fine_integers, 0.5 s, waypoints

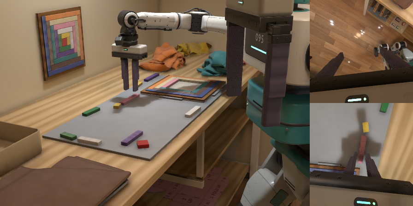R 448 -457 61, 0 -1 -100, 77 -64 0, 30. L 370 450 301, 0 0 -100, 0 -100 0, 128. Base. Camera 620 998 507, -17 -93 -33, -98 19 -2
44787,-45750,6074,28389,13319,-27,2967,36982,44972,30068,-31411,-6,-4,12800,0,0,0

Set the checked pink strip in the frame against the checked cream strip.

45664,-45246,5895,28438,13339,-12,2966,36918,44992,30106,-31419,-8,-2,12800,-5,-3,-1
